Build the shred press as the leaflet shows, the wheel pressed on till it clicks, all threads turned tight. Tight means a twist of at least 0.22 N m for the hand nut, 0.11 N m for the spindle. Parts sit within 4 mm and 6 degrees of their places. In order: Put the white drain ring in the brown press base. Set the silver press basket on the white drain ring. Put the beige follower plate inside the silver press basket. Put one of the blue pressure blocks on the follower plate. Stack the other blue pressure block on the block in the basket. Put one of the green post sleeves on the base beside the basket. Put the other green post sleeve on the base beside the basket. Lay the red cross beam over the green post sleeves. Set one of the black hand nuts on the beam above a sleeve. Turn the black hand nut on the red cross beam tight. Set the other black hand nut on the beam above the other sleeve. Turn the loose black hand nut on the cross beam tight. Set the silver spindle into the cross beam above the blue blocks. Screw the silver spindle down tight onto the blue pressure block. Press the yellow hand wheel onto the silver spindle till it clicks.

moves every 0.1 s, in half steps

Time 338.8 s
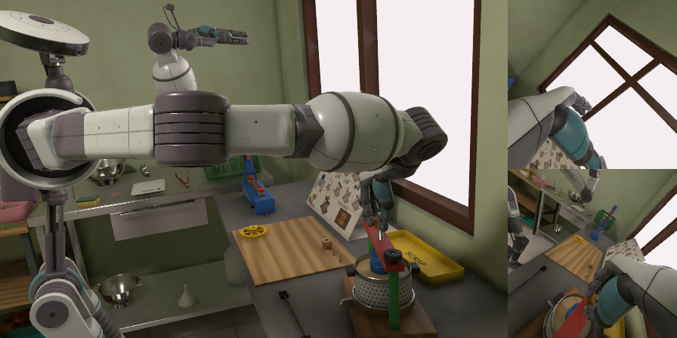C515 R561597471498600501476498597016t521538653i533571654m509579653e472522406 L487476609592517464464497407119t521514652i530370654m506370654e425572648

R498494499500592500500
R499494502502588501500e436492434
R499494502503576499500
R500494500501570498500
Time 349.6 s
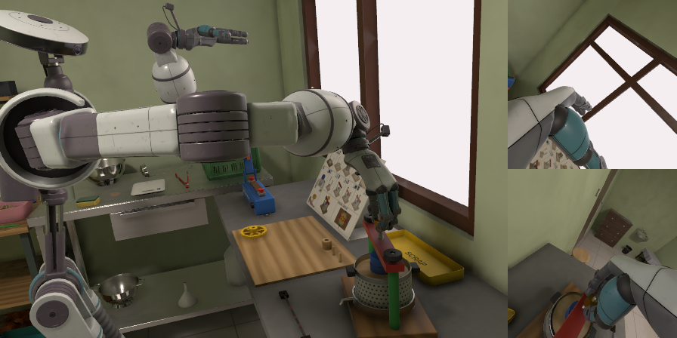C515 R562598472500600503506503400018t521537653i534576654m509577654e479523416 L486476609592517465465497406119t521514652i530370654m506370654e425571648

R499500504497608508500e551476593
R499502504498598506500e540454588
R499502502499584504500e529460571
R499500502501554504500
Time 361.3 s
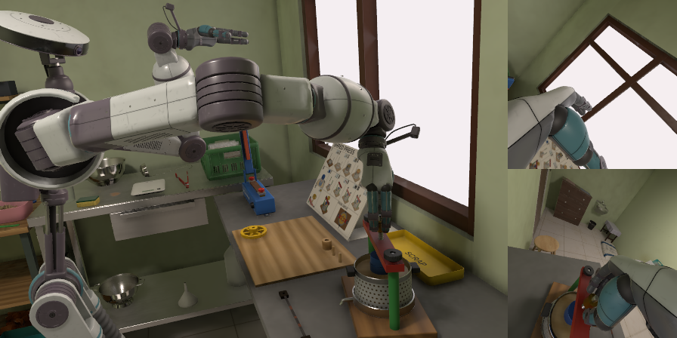C515 R563598472498600502474502404032t521531653i533584655m509585654e486512431 L487476609592517464464497407119t521514652i530370654m506370654e425572648

R498496499501394496500e457476426
R498498499501390496500
R498500499501390496500
R496502499501392496500e435530398
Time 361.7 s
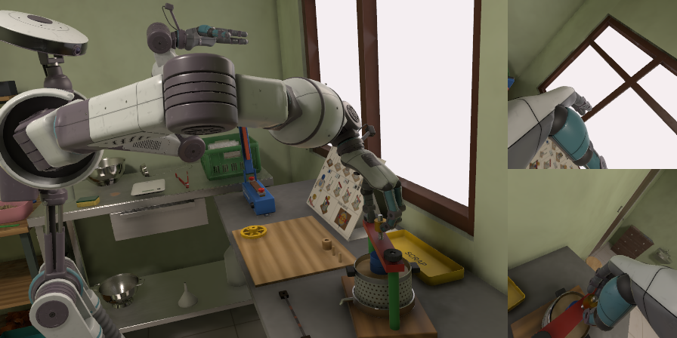C515 R562597472498600501552502415032t521531653i533584655m509585654e476510414 L486476609592516464464497407119t521514652i530370654m506370654e425572648

R498500499503392497500
R499500497503390497500
R499498497504394495500e423526415
R499498497504406495500
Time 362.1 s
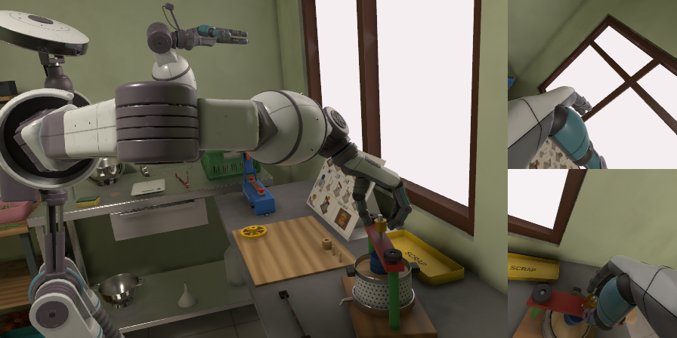C515 R562597472498600500597502477032t521531653i533584655m509585654e462517395 L486476609592516464464497407119t521514652i530370654m506370654e425572648

R501498498505414497500
R501502498505424497500
R503502499505434497500
R503502497503438499500e484506486
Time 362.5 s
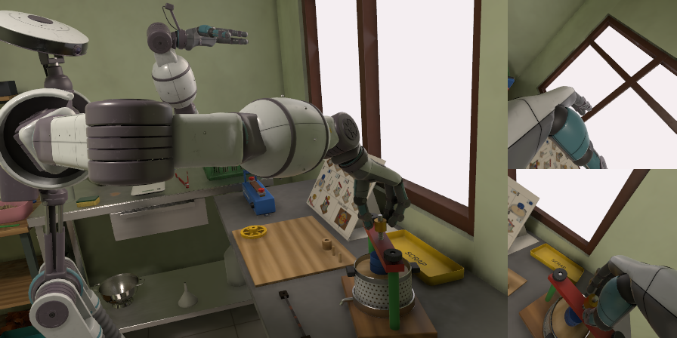C515 R562598472498600501595501531032t521531653i533584655m509585654e454521388 L486476609592517465464497407119t521514652i530370654m506370654e425572648

R501502496503440499500
R501502496503442499500
R503502499503442499500
R503502499502442501500e512524508
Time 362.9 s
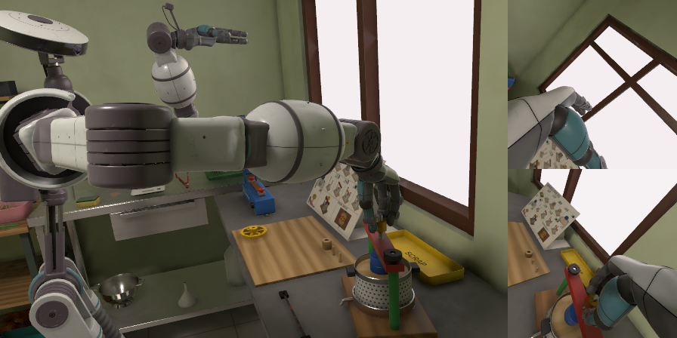C515 R562598471499600501572500569032t521531653i533584655m509585654e454522387 L486476609592517465465497407119t521514652i530370654m506370654e425571648

R504502499502438501500
R503504499502434501500e526530522
R502500501503432499500
R500504500502430501500
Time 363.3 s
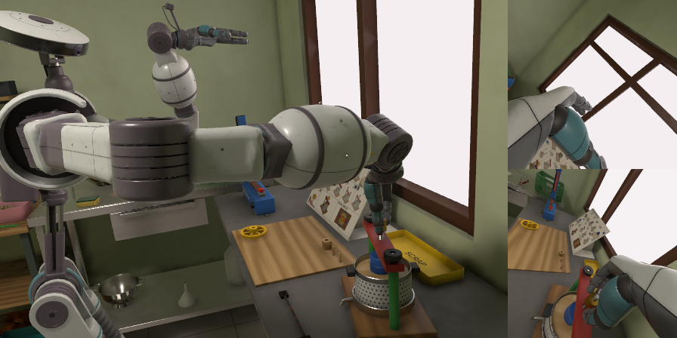C515 R562598471500600502531499595032t521531653i533584655m509585654e459528392 L486476609592517465465497407119t521514652i530370654m506370654e425572648

R502502501502426501500
R501502503501438503500
R501504503499468502500e530498531
hold
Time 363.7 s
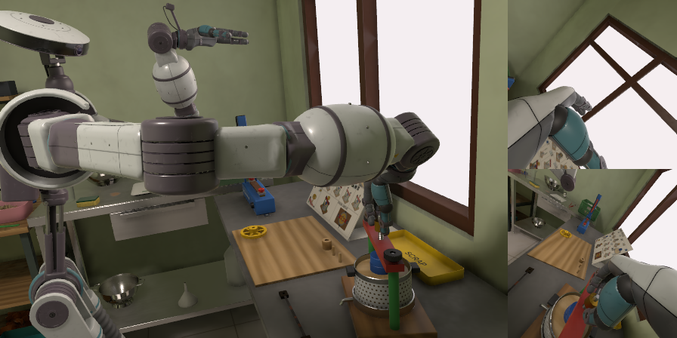C515 R562599471499600502496498600032t521531653i533584655m509585654e467529400 L487476609592517465465497406119t521514652i530370654m506370654e425571648

hold
R498498499
hold
Rt500502500i500498500m500499500
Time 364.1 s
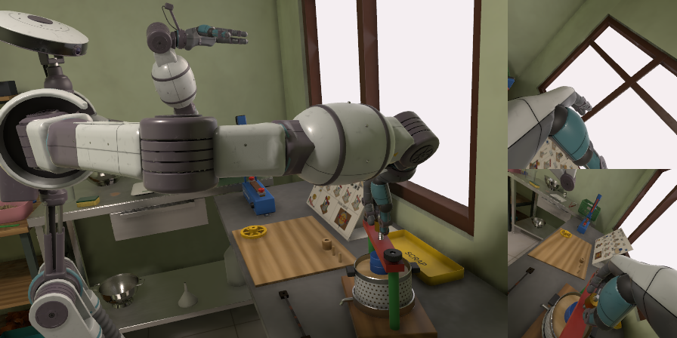C515 R562599471499600502496498600032t521532653i533584655m509585654e468529400 L486476609592516465465497407119t521514652i530370654m506370654e425571648

Rt500506500i500495500m500495500
Ri500495500
R500498500t500505500i500494500m500495500
Rt500500499i500494500m500495500
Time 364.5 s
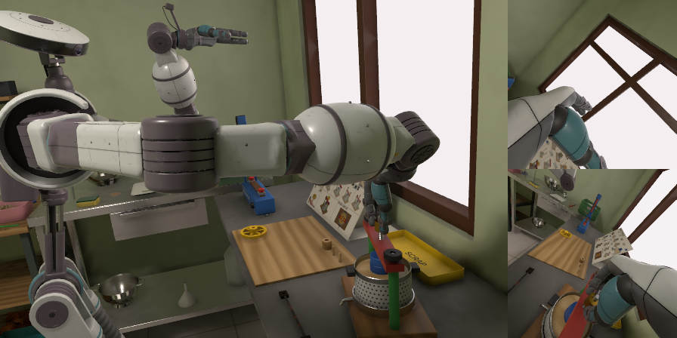C515 R562599471499600502496498600023t521536654i534579655m509580654e468529400 L486476609592517465465497407119t521514652i530370654m506370654e425572648

Ri500499500m500495500
Rt500507499i500497499m500498499
Rt501514497i499495498m500496498
Rt501515497i499494498
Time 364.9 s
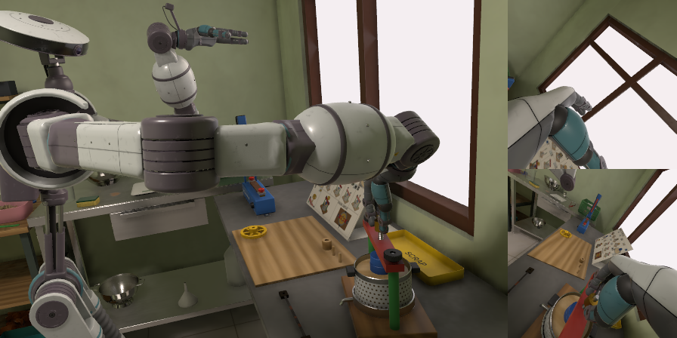C515 R562599471499600502496498600019t521538653i534577655m509578655e468529401 L486476609592517465465497407119t521514652i530370654m506370654e425571648

Rt501513497m499495498
Ri499493498m499494498
hold
R500500500500502500500
R498500499500528500500
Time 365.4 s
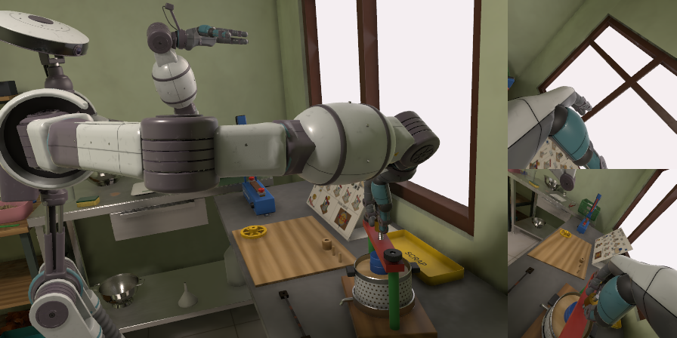C515 R562599471499600502497498600019t521538653i534577655m509578655e468529400 L486476609592517465465497407119t521514652i530370654m506370654e425572648

R498498499499558502500
R498496499501570503500t502514497i499492498
R498496499502570501500t502515495m500494497
R500498500501568498500t503518495i498490497m500492497e458486462
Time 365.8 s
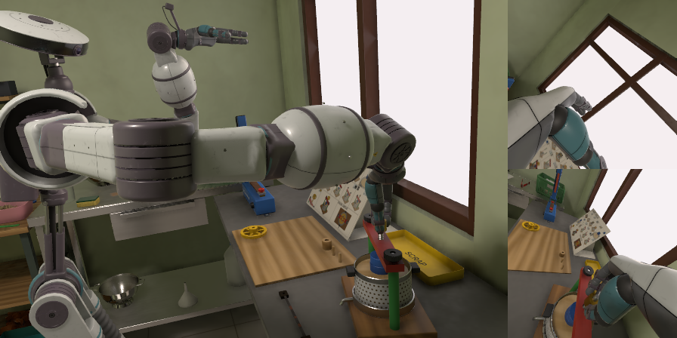C515 R562599471498600502542500591018t521539653i534577655m509578655e459528391 L486476609592516465464497407119t521514652i530370654m506370654e425572648

R499498502500566500500
R497496501500564500500t502517495m500492497
R500498500500562500500
R500498500500560500500
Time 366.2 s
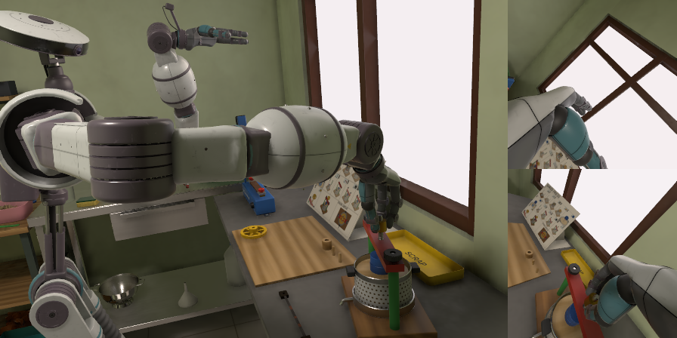C515 R562599471498600502579501561018t521539653i534577655m509578654e453526387 L486476609592517465465497407119t521514652i530370654m506370654e425572648

R497496501500560500500
R499498502500562500500
R500496500500564500500
R500496500497568501500
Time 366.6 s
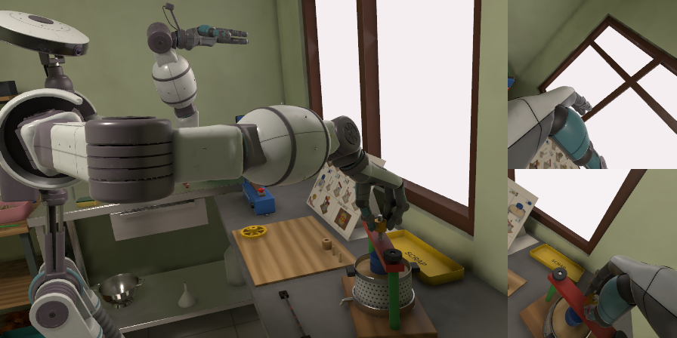C515 R562599471498600503597501525018t521539653i534577655m509578654e453526387 L486476609592517465465497407119t521514652i530370654m506370654e425571648

R499498502497576501500
R499498502499584502500e545486541
R501498503499596504500
R502498501499604504500
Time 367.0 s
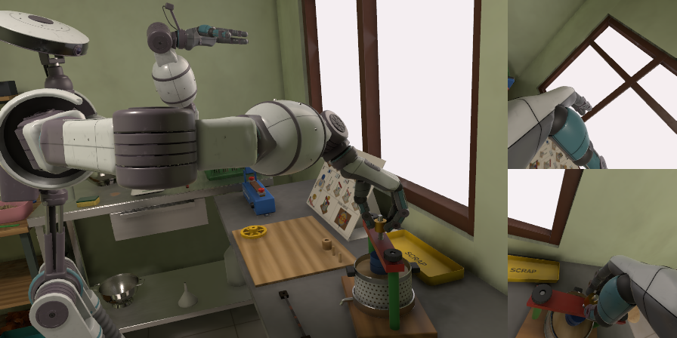C515 R562599472499600504591503458018t521539653i534577655m509578654e462524395 L486476609592517465465497407119t521514652i530370654m506370654e425571648

R502498501496608505500e575488585
R500498500496610505500
R500498500496612505500e571496596
R500498500498610506500
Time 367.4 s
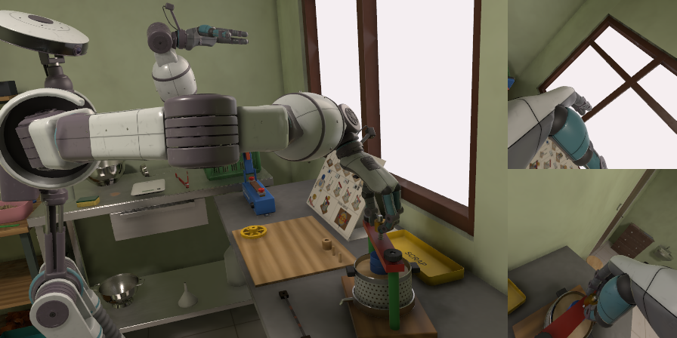C515 R562599472500600503542503409018t521538653i534576655m509577654e477523413 L486476609592517465465497406119t521514652i530370654m506370654e425571648

R499500502497610508500e555496593
R499500502497608508500e547470592
R500502500498596506500e537454582
R498502499499578504500e527462564
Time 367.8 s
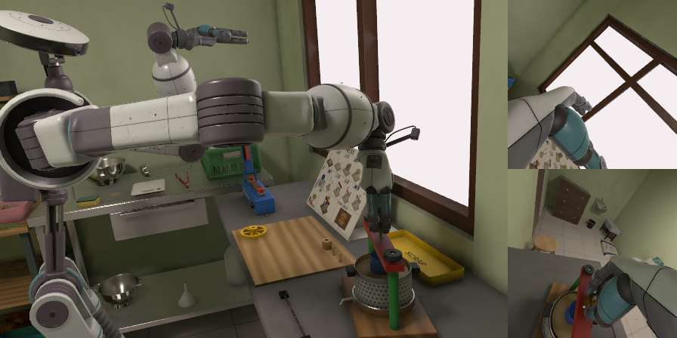C515 R563599472499600502456502410018t521538653i534576655m509577654e487519431 L487476609592517465465497406119t521514652i530370654m506370654e425571648

R498500499499546504500
R498500499501516503500
hold
hold
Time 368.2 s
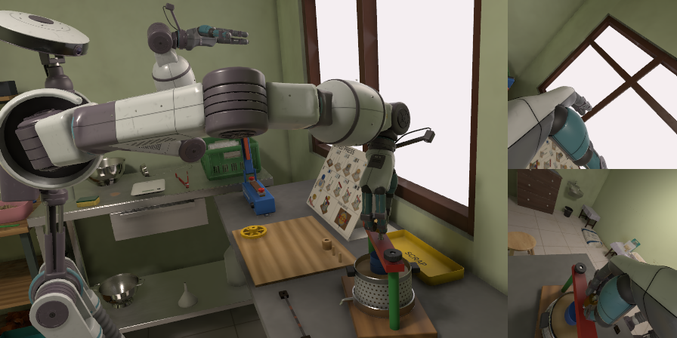C515 R563599472499600502439501421018t521538653i534576655m509577654e488517435 L487476609592517465465497407119t521514652i530370654m506370654e425572648

Rt503514496i499493498m500495498
Rt501505499i500498499m500498499
Rt500499500i500501500m500501500
hold
Rt500499500i499501500m500501500
